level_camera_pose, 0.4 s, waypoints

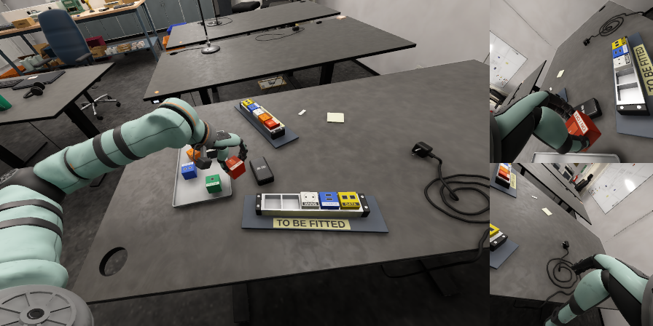R 389 321 133, 0 100 0, 42 0 91, 81, tips 13 -10 103, 18 89 104, 3 90 105. L -77 376 352, -1 100 0, -76 0 -65, 36, tips 13 -13 105, 18 -61 105, 3 -61 106. Base. Camera 500, -10 73 68, 99 13 0
R597580283500600500542500591081t500500500i500500500m500500500 L481594338499600500424500435036t500500500i500500500m500500500 B500500500

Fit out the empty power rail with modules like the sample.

L494595328500600499404500472021t502470491i499520494m500512496
